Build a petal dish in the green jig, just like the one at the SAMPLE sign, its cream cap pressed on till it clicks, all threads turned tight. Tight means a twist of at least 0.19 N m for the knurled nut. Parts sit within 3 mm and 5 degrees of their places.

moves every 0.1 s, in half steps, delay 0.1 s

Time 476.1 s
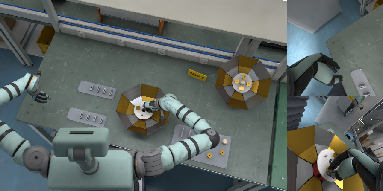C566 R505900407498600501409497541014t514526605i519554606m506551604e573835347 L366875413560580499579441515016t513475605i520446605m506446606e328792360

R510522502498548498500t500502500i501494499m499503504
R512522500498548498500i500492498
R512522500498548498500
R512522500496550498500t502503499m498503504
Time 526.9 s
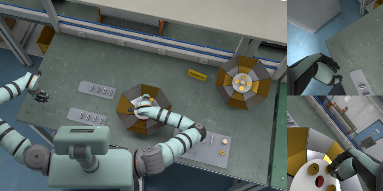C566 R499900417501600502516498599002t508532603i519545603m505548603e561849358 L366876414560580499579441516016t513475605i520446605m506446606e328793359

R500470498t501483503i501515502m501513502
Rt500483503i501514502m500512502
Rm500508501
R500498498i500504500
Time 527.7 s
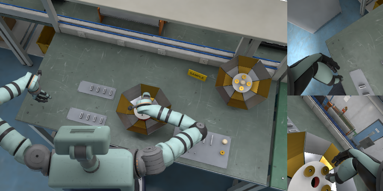C566 R499894418501600502517498599032t513517605i520562605m505562605e561848358 L367875414560580499579441516016t513475605i520446605m506446606e328792359

R500498498e457590455
Re445590453
Re433586453
Re423580455
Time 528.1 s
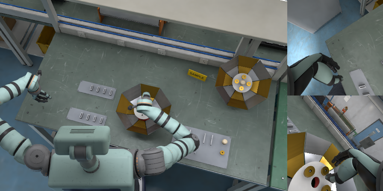C566 R499894418500600501516499599032t513517605i520562605m505562605e553867348 L367875414560580499579441516016t513475605i520446605m506446606e328792359

Re413572457
Re416558465
hold
R500498498e484508494
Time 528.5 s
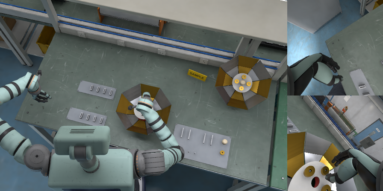C566 R499894418500600501516499599032t513517605i520562605m505562605e535882339 L367875414560580499579441516016t513475605i520446605m506446606e328792359

R502498498
hold
hold
R516482488500496500500
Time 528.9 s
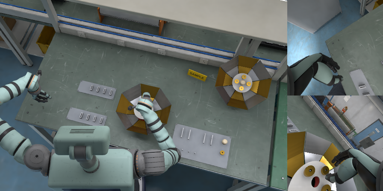C566 R499894418501600502517498599032t513517605i520562605m505562605e533883338 L367875414560580499579441516016t513475605i520446605m506446606e328792359

R536466478500490500500
R558472465500478500500
R577484453498464500500
R587490447498456502500
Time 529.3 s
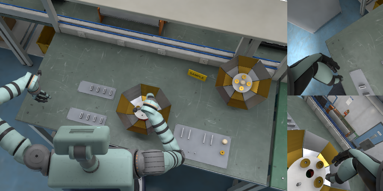C566 R507890413501600502508498600032t513517605i520562605m505562605e540881334 L366876414560580499579441516016t513475605i520446605m506446606e328792359

R591494445498452502500
R591496445498452500500e571448417
R587496447500452500500e553452423
R585498449500456500500e539456431
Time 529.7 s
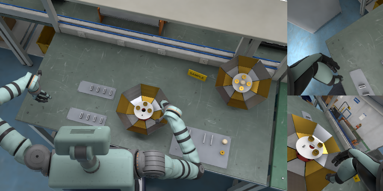C566 R526889401500600501472499596032t513517605i520562605m505562605e560870315 L367875414560580499579441516016t513475605i520446605m506446606e328792359

R585502449498464500500e525464440
R581510451498472500500
R577518453498480500500
R575522455498486498500
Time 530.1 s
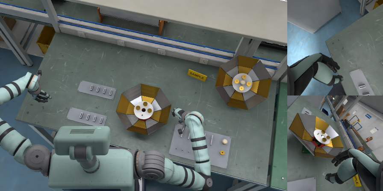C566 R545890390499600501446499584032t513517605i520562605m505562605e566862301 L367875414560580499579441516016t513475605i520446605m506446606e328792359

R573526455500492498500e492498464
R571528455500494500500e490502468
R569528455498494500500e494498476
R571528455498494498500e496496482
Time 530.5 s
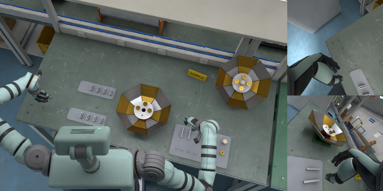C566 R561896380499600501439499579032t513517605i520562605m505562605e565861292 L367875414560580499579441516016t513475605i520446605m506446606e328792359

R571528455500494498500e498496486
R569526455500494498500e500496492
R569526457498496498500e502496498
R571526457498496498500e504496504
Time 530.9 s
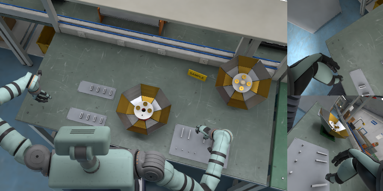C566 R578902371499600501435499576032t513517605i520562605m505562605e564860289 L367876414560580499579441516016t513475605i520446605m506446606e328792360

R571526455500494498500
R569526455500494498500
R567526457498494498500
R565524461498494498500
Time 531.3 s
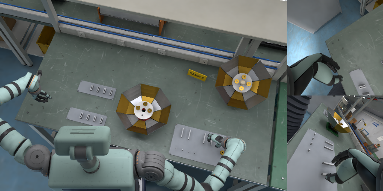C566 R594909361499600501432499573032t513517605i520562605m505562605e565859291 L367875414560580499579441516016t513475605i520446605m506446606e328792360

R558520465498496498500
R540512473498498498500
R524506484498498498500
R512500492
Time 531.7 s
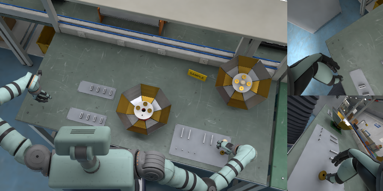C566 R606914353499600501429499571032t513517605i520562605m505562605e568857296 L367875414559580499579441516016t513475605i520446605m506446606e328792360

R502498498
hold
hold
hold
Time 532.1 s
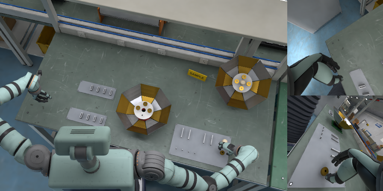C566 R608915353500600500429500570032t513517605i520562605m505562605e569857298 L367875414559580499579441516016t513475605i520446605m506446606e328792360

hold
R498496498
R496494500
hold
R498496498
hold
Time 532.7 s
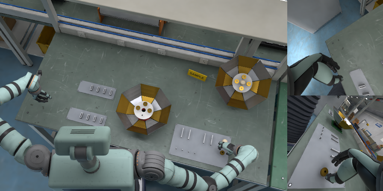C566 R607914353500600500429500570032t513517605i520562605m505562605e569857297 L367875414559580499579441516016t513475605i520446605m506446606e328792360

hold
R498510498
R498526498
R498534498502500500500
R498534498
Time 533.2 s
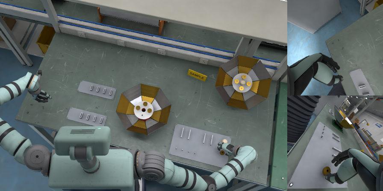C566 R607919353500600500429500570032t513517605i520562605m505562605e568858299 L367875414559580499579441516016t513475605i520446605m506446606e328792360

R498526500
R498516498
hold
hold
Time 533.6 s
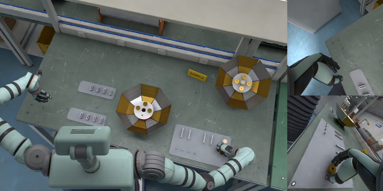C566 R607925353500600501429499570032t513517605i520562605m505562605e567861302 L367875414559580499579441516016t513475605i520446605m506446606e328792360

hold
Rt500504500i500497500m500497500
Rt500506500i500495500m500495500
Ri500495500m500495500
Rt500505500i500495500m500495500
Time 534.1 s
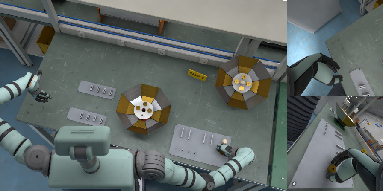C566 R607924353500600501429499570025t513521605i520559605m505559605e567861302 L367875414559580499579441516016t513475605i520446605m506446606e328792360

Rt500505500i500495500m500495500
Rt500499500i500495500m500497500
Rt500501500i500498500m500499500
Rt500506498i500498499m500497498
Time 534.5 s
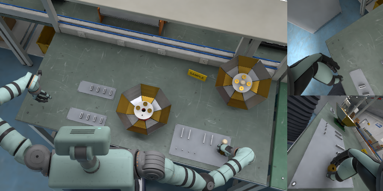C566 R607924353500600501429499570021t513522605i520554606m505555606e567861302 L367876414559580499579441516016t513475605i520446605m506446606e328792360

Rt501512497i499498499m500496498
Rt501514496i499496498m500495497
Rt501512497m500495498
Ri499494498m500494498
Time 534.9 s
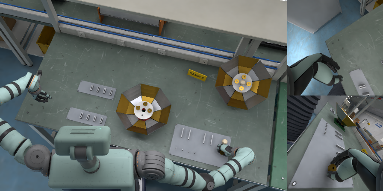C566 R607924353500600501429499570018t513524604i520555605m505555605e567861302 L367875414559580499579441516016t513475605i520446605m506446606e328792360

hold
hold
R500486498
R496474500500498500500
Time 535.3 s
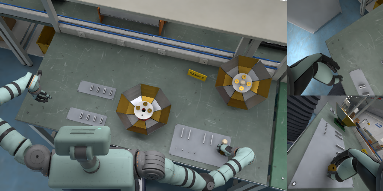C566 R607924353500600501429499570018t513524604i520554605m505555605e567861302 L367875414559580499579441516016t513475605i520446605m506446606e328792360

R476462508500486500500
R452456519500472500500
R430454527500460500500
R416456533500450502500
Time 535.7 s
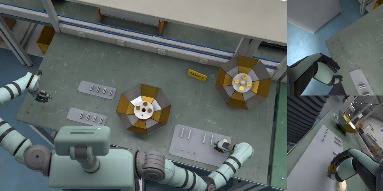C566 R600916356501600500419500559018t513524604i520554605m505555605e567859298 L367875414559580499579441516016t513475605i520446605m506446606e328792360

R410456537500446502500
R410456537500446502500
R410456537500446502500e512490524
R410456537500446504500
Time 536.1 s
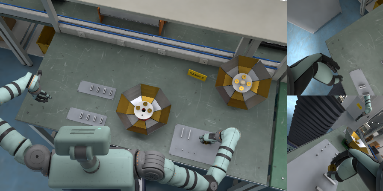C566 R581907364501600500402501522018t513524604i520554605m505555605e570856298 L367876414559580499579441516016t513475605i520446605m506446606e328792360

R410456537500448504500
R410456535500446502500
R410456535500446502500
R412458535500444502500
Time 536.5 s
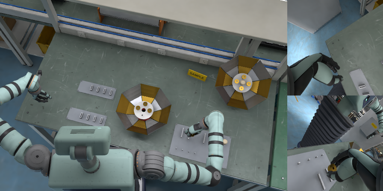C566 R561898373501600500402501481018t513524604i520554605m505555605e573852307 L367875414559580499580441516016t513475605i520446605m506446606e328792359

R416464535502438502500e503486582
R418468533500434504500e495490590
R422474531500430502500e493480598
R428480531500424502500e493462602
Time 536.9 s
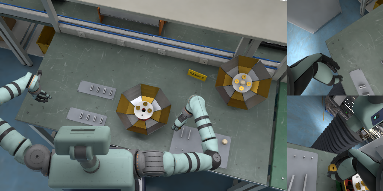C566 R542891381500600500422500437018t513524604i520554605m505555605e575849325 L367875414559580499580441516016t513475605i520446605m506446606e328792359

R434484529500418502500e485452608
R438488525502414502500e475452606
R440492523502412502500e465452602
R440496523500410500500e453452603
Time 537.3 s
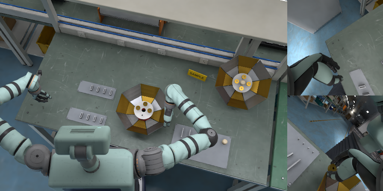C566 R528889387500600500476500403018t513524604i520554605m505555605e571839349 L367876414559580499580441516016t513475605i520446605m506446606e328792359

R440496523500408500500e443456597
R442496523500408502500e439454587
R442496523500410502500e435452579
R442496521502410500500e429454571
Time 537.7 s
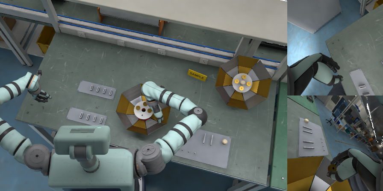C566 R515889393500600499546499411018t513524604i520554605m505555605e559829370 L367876414559580499579441516016t513475605i520446605m506446606e328792359

R442494521502408500500e431464559
R444496523500410500500e435478547
R444500521500412500500e442492535
R448502519502420502500e454504523
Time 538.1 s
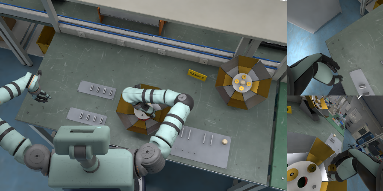C566 R502889399501600499593499463018t513524604i520554605m505555605e544821384 L366876414560580499579441516016t513475605i520446605m506446606e328792359

R464518512502442502500
R482534506500468502500
R494532502500486502500
R502524498
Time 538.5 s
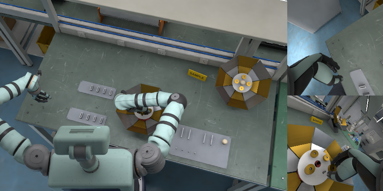C566 R494895402501600499600499500018t513524604i520554605m505555605e537825387 L366876414560580499579441516016t513475605i520446605m506446606e328792359

R502512496
hold
R502498498
R502498498
hold
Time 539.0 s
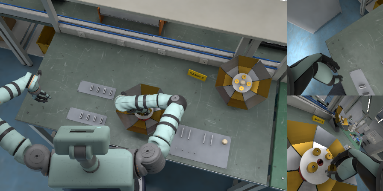C566 R494897401500600499600500501018t513524604i520554605m505555605e537829386 L366876414560580499579441516016t513475605i520446605m506446606e328792359

hold
R504498498
hold
hold
R502498498
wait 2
R500500498
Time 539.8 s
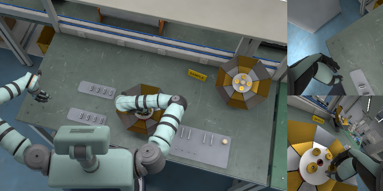C566 R495898401500600499600500501018t513524604i520554605m505555605e537829386 L366876414560580499579441516016t513475605i520446605m506446606e328792359

R498502500
R498506500
R500510498
R500512498
